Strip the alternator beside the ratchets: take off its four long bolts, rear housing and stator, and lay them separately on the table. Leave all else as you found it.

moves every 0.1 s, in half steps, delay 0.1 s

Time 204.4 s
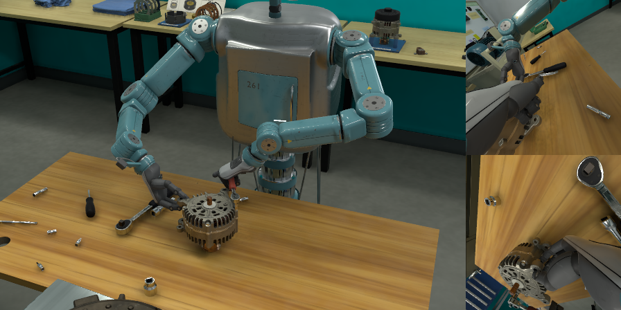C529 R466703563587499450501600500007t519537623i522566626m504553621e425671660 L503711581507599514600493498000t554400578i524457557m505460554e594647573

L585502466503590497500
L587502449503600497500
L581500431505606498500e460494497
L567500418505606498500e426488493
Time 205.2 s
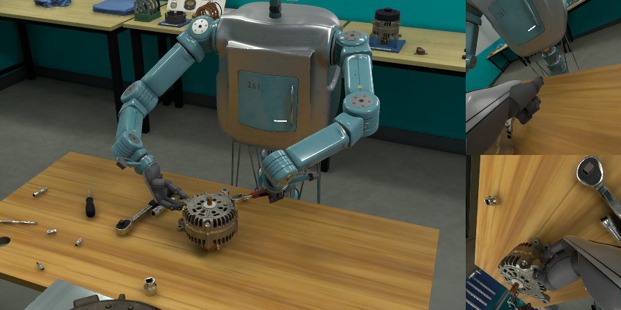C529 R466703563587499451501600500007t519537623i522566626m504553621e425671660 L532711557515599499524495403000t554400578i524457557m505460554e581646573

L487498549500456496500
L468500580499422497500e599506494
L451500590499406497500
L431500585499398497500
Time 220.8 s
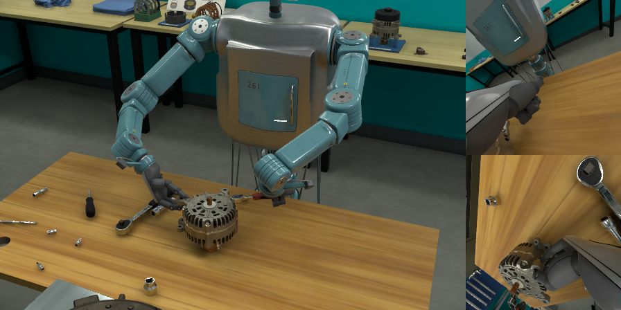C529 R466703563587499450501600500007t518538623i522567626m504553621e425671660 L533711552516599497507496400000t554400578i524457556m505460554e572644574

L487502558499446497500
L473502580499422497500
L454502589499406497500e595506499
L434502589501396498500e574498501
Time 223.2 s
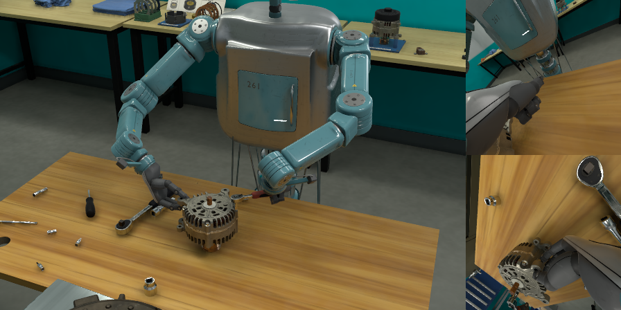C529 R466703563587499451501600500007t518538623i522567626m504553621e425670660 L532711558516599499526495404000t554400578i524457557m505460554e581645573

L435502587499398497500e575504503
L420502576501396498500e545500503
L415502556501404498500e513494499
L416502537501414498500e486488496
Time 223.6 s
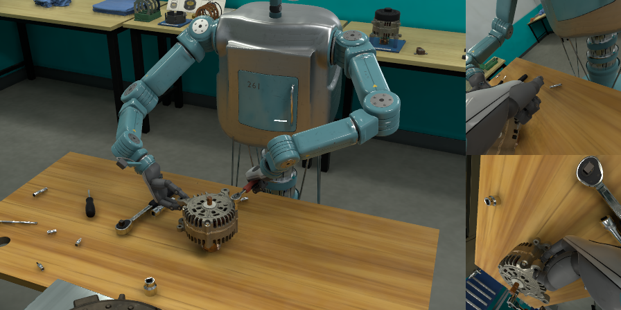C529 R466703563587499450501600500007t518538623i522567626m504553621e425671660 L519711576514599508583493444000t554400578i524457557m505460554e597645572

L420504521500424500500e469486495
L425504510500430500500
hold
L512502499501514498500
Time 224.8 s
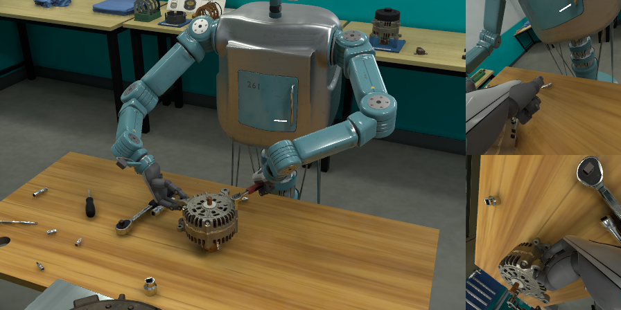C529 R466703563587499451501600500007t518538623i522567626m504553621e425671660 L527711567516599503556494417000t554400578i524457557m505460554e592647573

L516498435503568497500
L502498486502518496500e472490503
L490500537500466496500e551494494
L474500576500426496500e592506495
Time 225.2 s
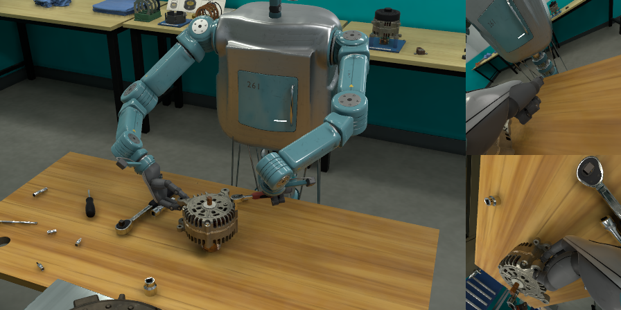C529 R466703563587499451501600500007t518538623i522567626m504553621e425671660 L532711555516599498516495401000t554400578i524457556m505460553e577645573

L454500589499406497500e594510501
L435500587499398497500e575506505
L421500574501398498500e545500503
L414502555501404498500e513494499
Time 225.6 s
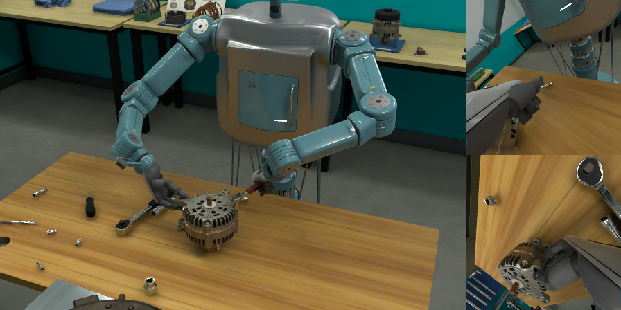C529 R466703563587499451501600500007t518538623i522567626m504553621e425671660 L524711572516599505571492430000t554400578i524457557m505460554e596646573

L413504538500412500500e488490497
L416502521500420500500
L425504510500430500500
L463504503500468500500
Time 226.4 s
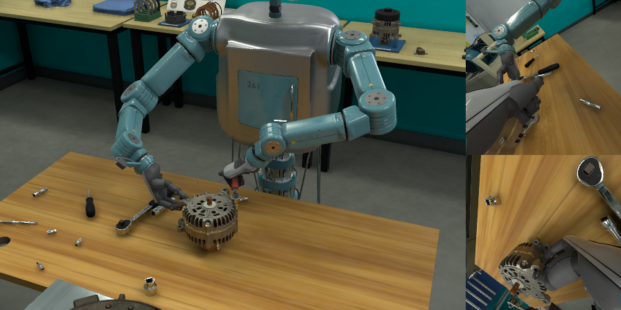C529 R466703563587499450501600500007t518538623i522567626m504553621e425670660 L507711581509599513599493485000t554400578i524457557m505460554e595644572

L585500453505596498500e498522505
L582500434505604498500e465506500
L571498416505608498500e431492497
L553500407505604498500e403486500
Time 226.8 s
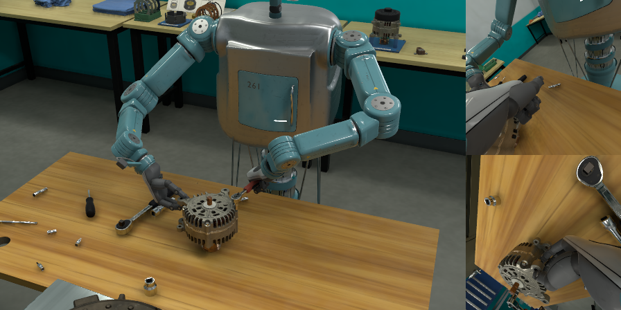C529 R466703563587499450501600500007t518538623i522567626m504553621e425671660 L524711571515599506569493428000t554400578i524457557m505460554e596647573

L531500415505590498500e389488507
L514500439505564498500e405492512
L501500494503510497500e480498504
L487500544500460496500
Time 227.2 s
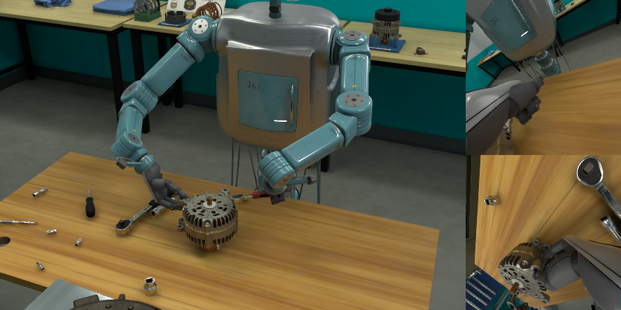C529 R466703563587499451501600500007t518538623i522567626m504553621e425671660 L532711555515599498515496401000t554400578i524457556m505460553e577645573

L472500577500424496500
L452502588499406497500
L433502586499398497500e573506504
L419502573501396498500e542498504
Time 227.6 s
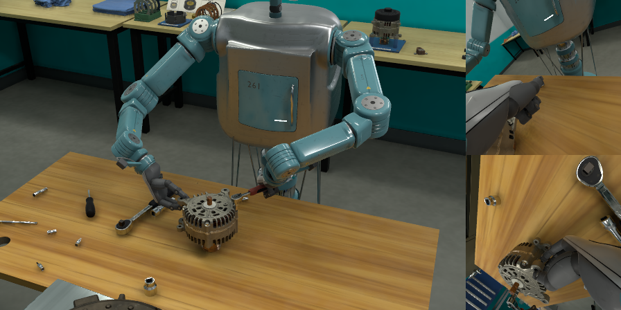C529 R466703563587499451501600500007t518538623i522567626m504553621e425671660 L527711568516599503558493418000t554400578i524457557m505460553e593648573

L414502554501404498500e511494500
L414502536501412498500e486492496
L418504520500422500500e469492495
L426504508500432500500
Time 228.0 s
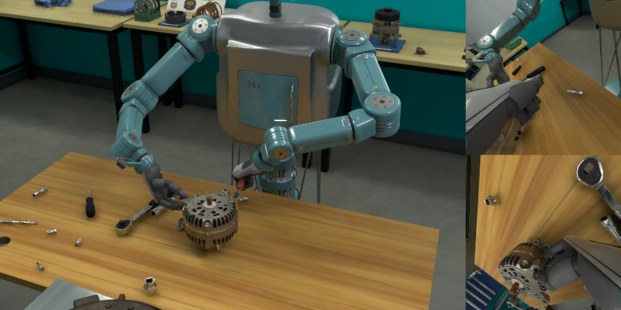C529 R466703563587499451501600500007t518538623i522567626m504553621e425670660 L510711580511599512597492476000t554400578i524457557m505460554e596646573

L469504501500472500500
L522502499503524499500
L565502492503562499500
L582502480503580499500
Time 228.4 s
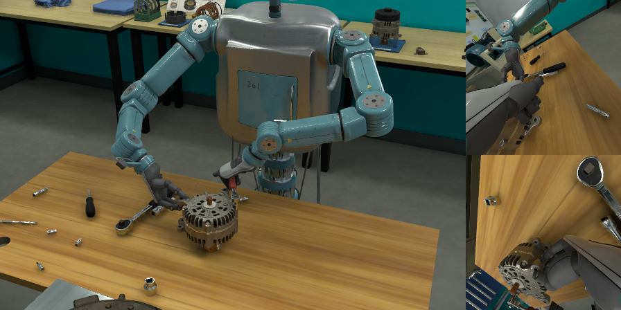C529 R466703563587499450501600500007t518538623i522567626m504553621e425670660 L503711581508599514600493496000t554400578i524457557m505460554e593646572

L586502464503590499500
L587500447505600498500
L580502429505606498500e458496496
L566502416505606498500e425490495
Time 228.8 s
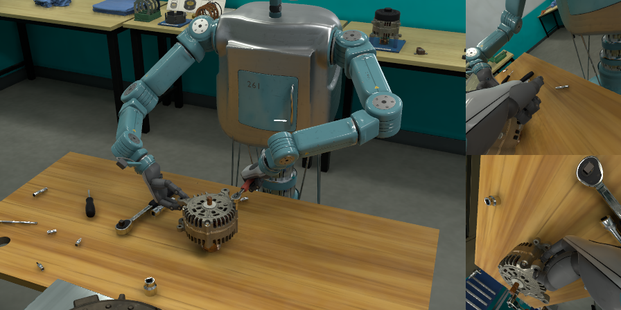C529 R466703563587499451501600500007t518538623i522567626m504553621e425670660 L521711575514599507579493439000t554400578i524457557m505460554e597647573

L549502410505600498500e399484501
L529500416506588496500e384484509
L513498436504566495500e397490515
L504500467502534496500e440496512
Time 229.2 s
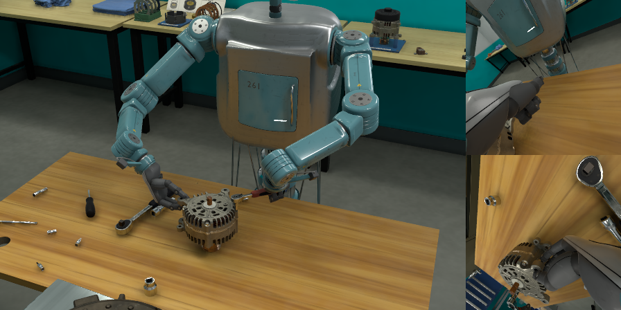C529 R466703563587499451501600500007t518538623i522567626m504553621e425671660 L532711557515599499522495403000t554400578i524457556m505460553e580644572

Le476498509
hold
hold
L494502528501476498500
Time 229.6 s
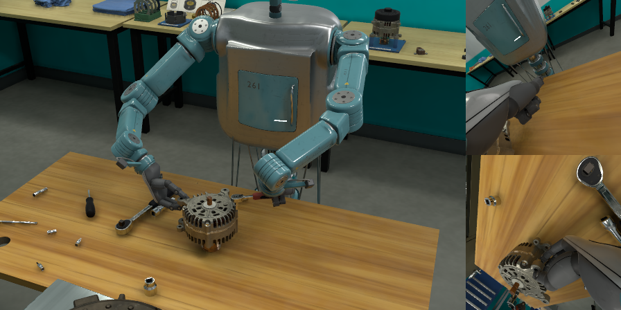C529 R466703563587499450501600500007t518538623i522567626m504553621e425670660 L533711552516599496508495400000t554400578i524457556m505460553e573644574

L485502557501446498500
L473502580501422498500e600506492
L454502589501406498500e593504498
L435502587501398498500e574502502
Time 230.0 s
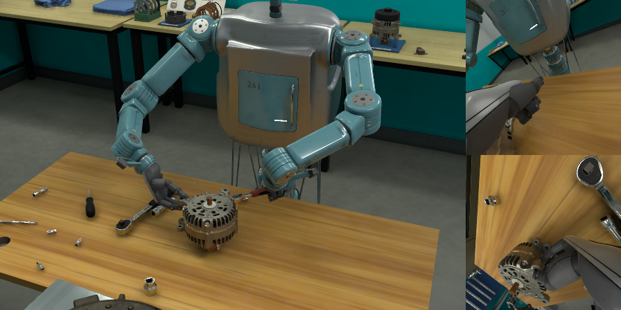C529 R466703563587499451501600500007t518538623i522567626m504553621e425670660 L530711562516599500540494409000t554400578i524457556m505460554e587645572

L420504576501396498500e543500502
L415504556501404498500e513492499
Rt505529485 L417504537501414498500e486486496
L420504521501422498500e468484494
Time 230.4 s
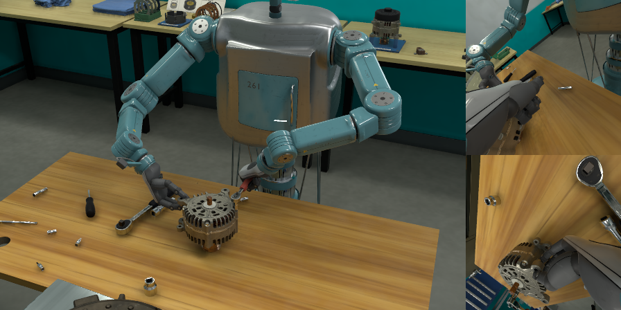C529 R466703563587499451501600500007t518538623i522567626m504553621e425671660 L515711578513599510591493459000t554400578i524457557m505460554e597644572

L423504509501428498500
L457506503500462500500
L516506498500516500500
L561504492503556499500
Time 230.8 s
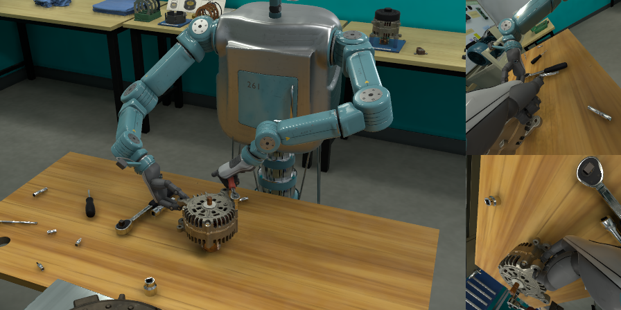C529 R466703563587499450501600500007t519538623i522567626m504553621e425671660 L500711582506599514600493504000t554400578i524457557m505460554e591642571

L578502482503576497500e538522508
L581502471503584497500e526528510
L585502453505594498500e501522507
L583502432505604498500e469508501
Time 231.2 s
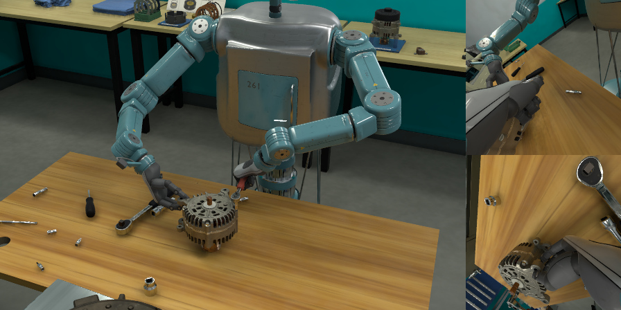C529 R466703563587499451501600500007t519538623i522567626m504553621e425670660 L515711578512599510591493459000t554400578i524457557m505460554e598645572

L572502418505606498500e435496497
L554502410505604498500e406490499
L534502414505590498500e389492507
L517500433504568495500
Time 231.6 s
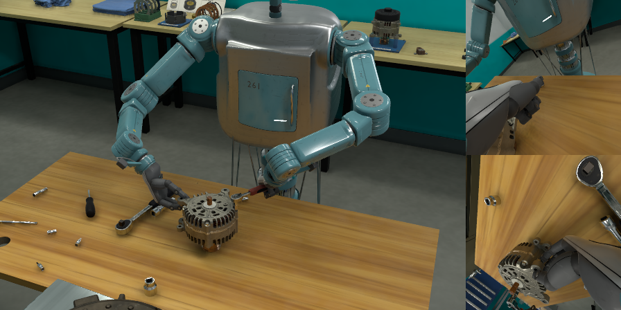C529 R466703563587499451501600500007t519538623i522567626m504553621e425671660 L530711562516599501540494409000t554400578i524457556m505460554e587645572

L502498486502518495500
L489500539500464496500
L473502575499426497500
L454502589499406497500e595506499
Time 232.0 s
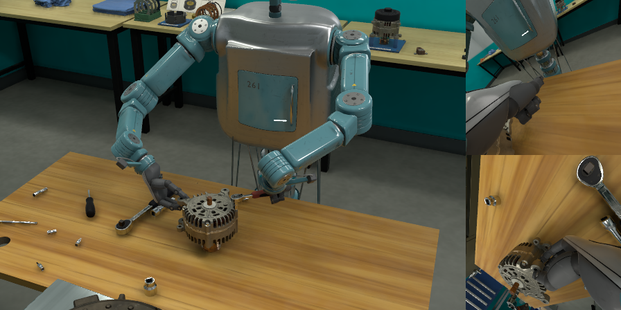C529 R466703563587499451501600500007t519538623i522567626m504553621e425670660 L532711558516599499526495404000t554400578i524457557m505460553e582645573

L435502587501398498500e574502502
L421502574501396498500e543498502
L416504554501404498500e513494499
L416504537501414498500e486488496
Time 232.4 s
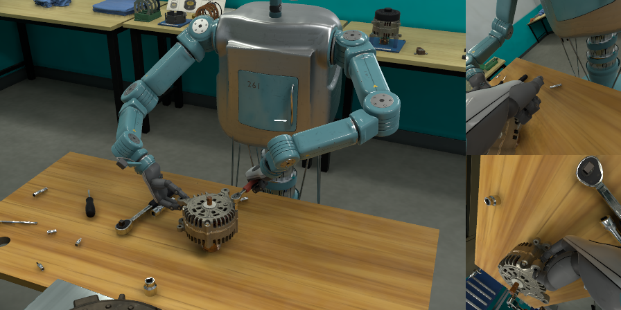C529 R466703563587499451501600500007t519538623i522567626m504553621e425670660 L519711576514599508583493444000t554400578i524457557m505460554e597646573

L420504521501422498500e469486495
L425504510501430498500
hold
L513504499500514500500
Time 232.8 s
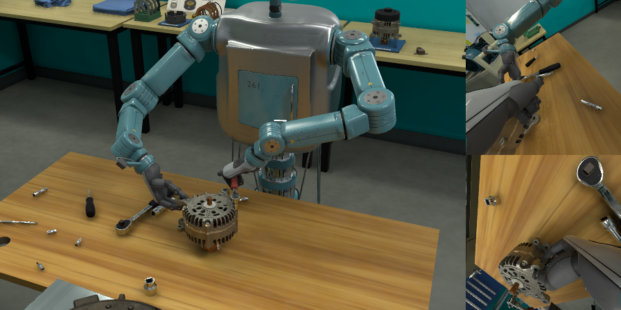C529 R466703563587499450501600500007t519538623i522567626m504553621e425670660 L502711581508599514600492499000t554400578i524457557m505460554e592643572

L561502492503556499500
L578502482503576499500
L581502471503584499500e525526509
L585500453503594497500e501524507
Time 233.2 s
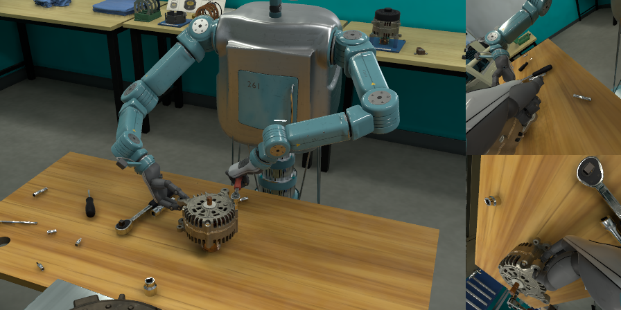C529 R466703563587499450501600500007t519538623i522567626m504553621e425670660 L510711580510599512596493473000t554400578i524457557m505460554e597644572

L584502435505604498500e470508499
L572500418507608499500e434494496
L554500408505604498500e404490499
L534500414503590497500e390490505
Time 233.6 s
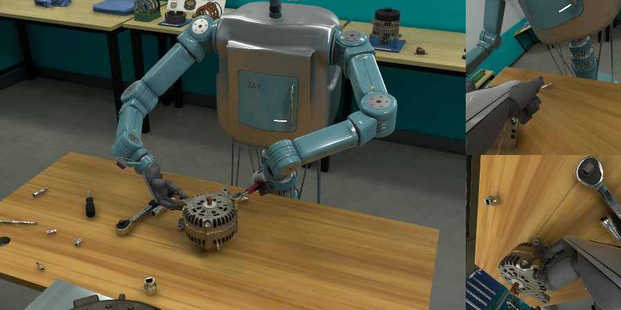C529 R466703563587499451501600500007t519538623i522567626m504553621e425671660 L527711567515599503556494417000t554400578i524457557m505460554e592646572

L517498433504568495500e400492512
L501498487504516495500e471498507
L489498539502464496500e549502498
L473500575499426497500e594506496
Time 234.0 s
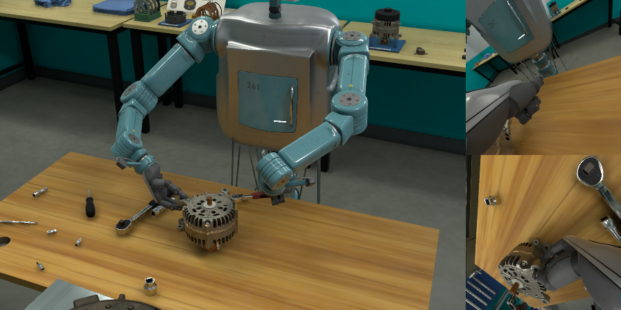C529 R466703563587499451501600500007t519538623i522567626m504553621e425671660 L532711555516599498516495401000t554400578i524457557m505460553e577645573

L454502587499408497500e594510501
L435502587499398497500e575508505
L421500574501396498500e544502504
L415502556501404498500e513498501
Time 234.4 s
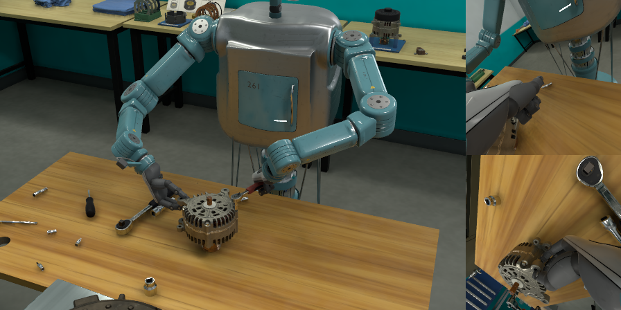C529 R466703563587499451501600500007t519538623i522567626m504553621e425671660 L524711572515599505571493430000t554400578i524457557m505460554e596647573

L413502538501412498500e488490497
L416504521500420500500e469488495
L423504509500428500500
L462504502500466500500
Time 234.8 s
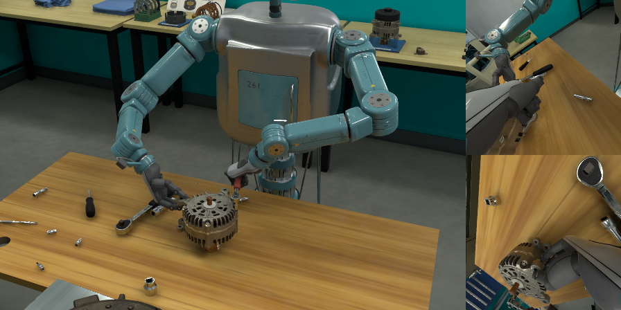C529 R466703563587499451501600500007t519538623i522567626m504553621e425670660 L506711581509599513599492488000t554400578i524457557m505460554e594645572

L520502500503520499500
Rt504530484 L565502492503560499500
L579500481503578499500
L579502470503584499500e521524507
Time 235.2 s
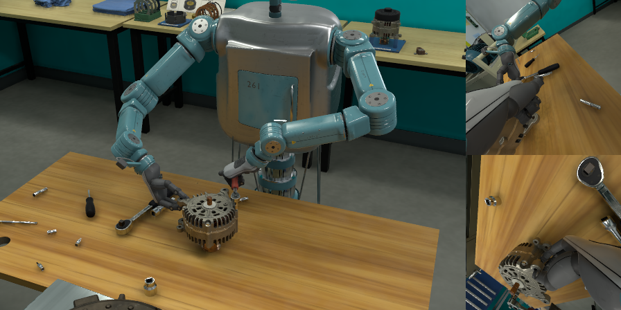C529 R466703563587499450501600500007t519538623i522567626m504553621e425670660 L507711581509599513599493485000t554400578i524457557m505460554e595645572

L583500452505594498500
L583500432505604498500
L571500416505608498500
L552500409505604498500
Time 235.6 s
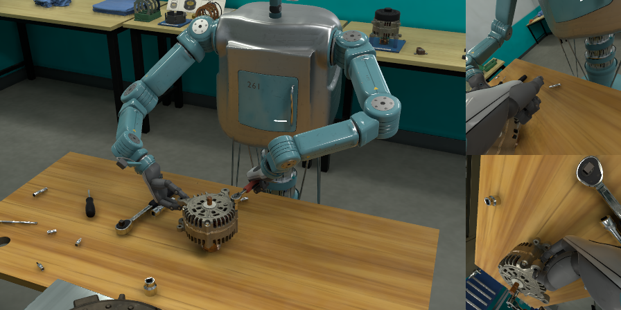C529 R466703563587499451501600500007t519538623i522567626m504553621e425671660 L524711571515599505569493428000t554400578i524457557m505460554e596648573

L531500415505590498500
L516498439506564496500
L501498494502510495500e479490504
L487500543500460496500
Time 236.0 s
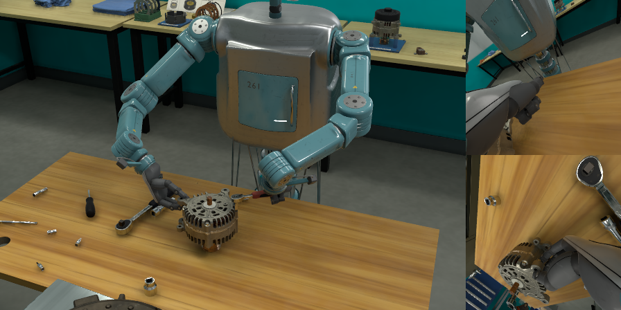C529 R466703563587499451501600500007t519538623i522567626m504553621e425671660 L532711555515599498515496401000t554400578i524457556m505460553e577646573

L472502577499424497500
L452500588501406498500e593514502
L433502586501398498500e573506504
L417502572501396498500e540500503
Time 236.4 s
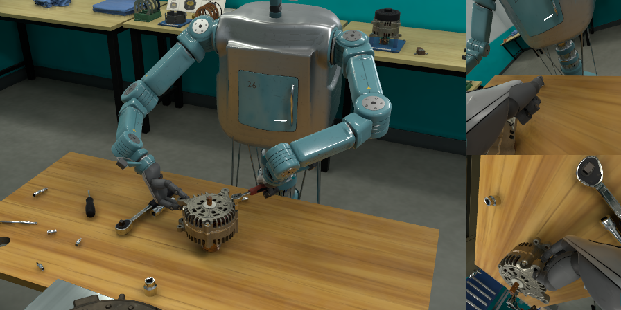C529 R466703563587499451501600500007t519538623i522567626m504553621e425670660 L527711568516599503558493418000t554400578i524457557m505460553e593648573

L414502554501404498500e511496500
L414502536501412498500e486492496
L418502520501422498500
L424504508500430500500
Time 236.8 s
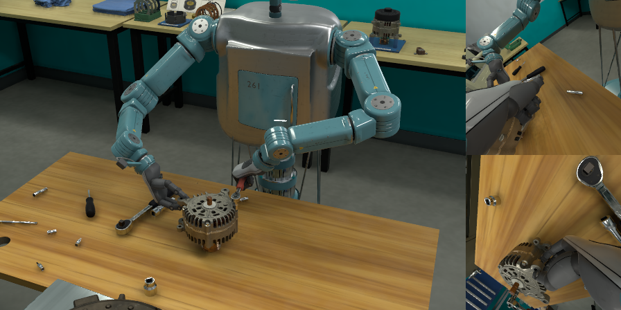C529 R466703563587499451501600500007t519538623i522567626m504553621e425671660 L510711580511599512597492476000t554400578i524457557m505460554e596647573

L469504501500472500500
L525502498503524499500
L568502491503564499500
L582502480503580499500
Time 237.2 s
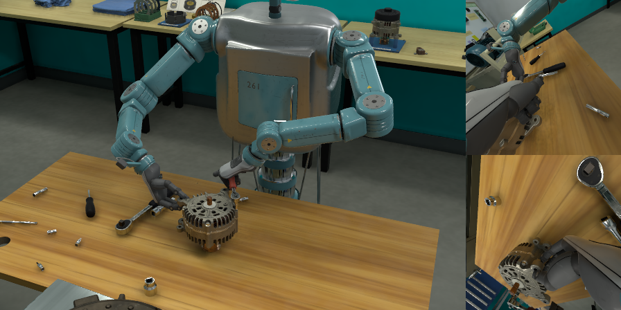C529 R466703563587499450501600500007t519538623i522567626m504553621e425671660 L503711581508599514600493496000t554400578i524457557m505460554e594646572

L584502463503590499500
L586500446505598498500
L581502427505606498500e457496498
L567500414505608498500e425486497
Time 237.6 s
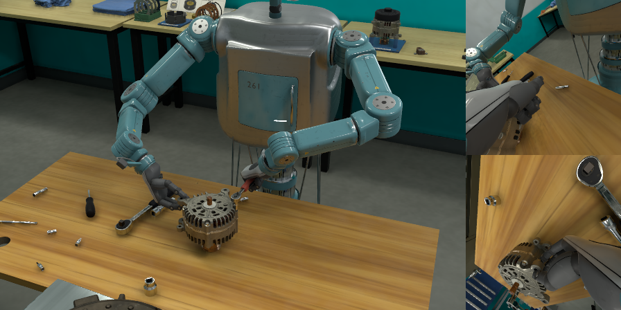C529 R466703563587499451501600500007t519538623i522567626m504553621e425671660 L521711575514599507579493440000t554400578i524457557m505460554e597647573

L549502410505600498500e400484499
L528500418506586496500e387486508
L513498438504564495500e397490515
L503500469503534497500e437494513
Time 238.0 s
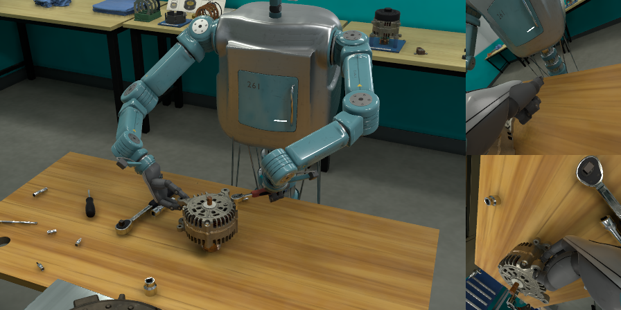C529 R466703563587499451501600500007t519538623i522567626m504553621e425671660 L532711557515599498522495403000t554400578i524457556m505460553e580645572

L500500491502512496500
hold
hold
L494502528501474498500
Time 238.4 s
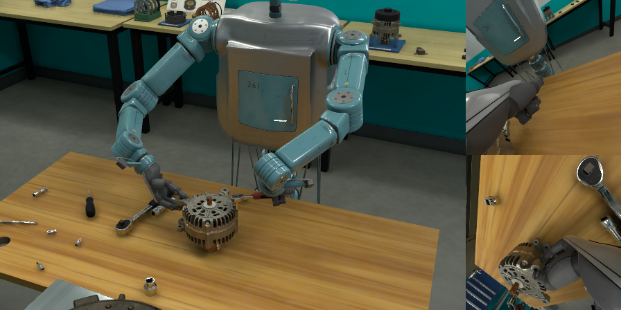C529 R466703563587499450501600500007t519538623i522567626m504553621e425670660 L533710553516599496508495400000t554400578i524457556m505460553e573644574

L485502557501446498500
L471500579501422498500
L452502588501406498500e595506499
L435502587501398498500e574500502
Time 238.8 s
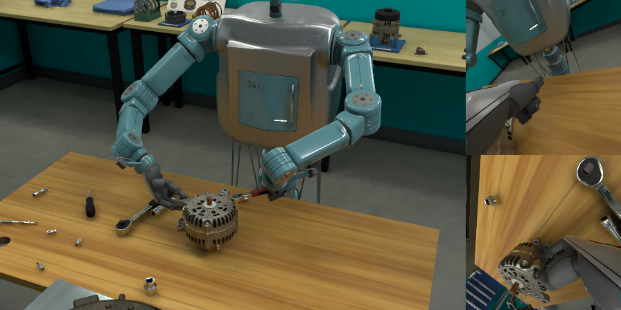C529 R466703563587499451501600500007t519538623i522567626m504553621e425670660 L530710562516599500540494409000t554400578i524457556m505460553e587645572

L421504574501396498500e543496502
L415504556501404498500
L417504537501414498500
L419502523503422499500
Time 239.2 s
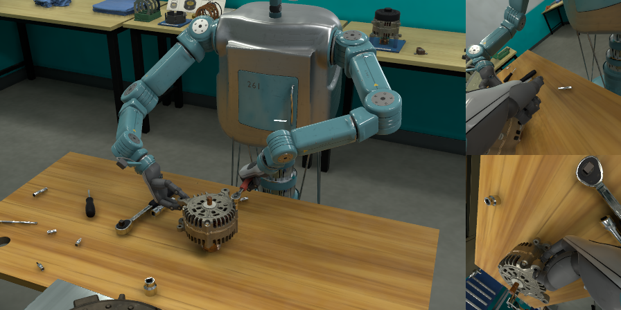C529 R466703563587499451501600500007t519538623i522567626m504553621e425671660 L515711578513599510591492459000t554400578i524457557m505460554e597644572

L423506509500428500500
L458504501500462500500
L516504498501516498500
L561504492503556499500
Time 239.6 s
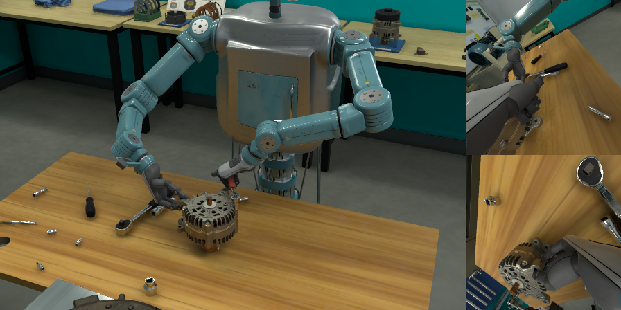C529 R466703563587499450501600500007t519538623i522567626m504553621e425671660 L500711582506599514600493504000t554400578i524457557m505460553e591642571

L578502482503576499500e538520508
L582504469503584499500e525526509
L585502453505594498500
L582502434505602498500
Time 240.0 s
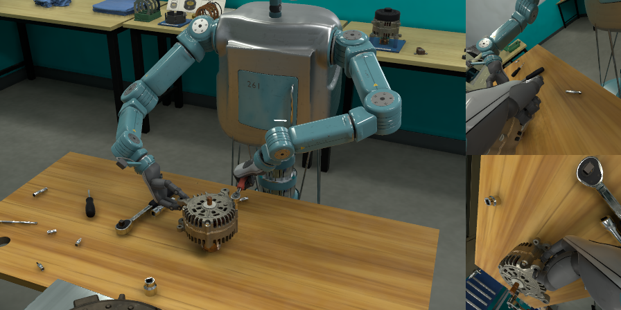C529 R466703563587499451501600500007t519538623i522567626m504553621e425670660 L515711578512599510591493459000t554400578i524457556m505460554e598645573

L572502418505606498500
L554502408505604498500
L534500414506590496500
L517500433504568495500
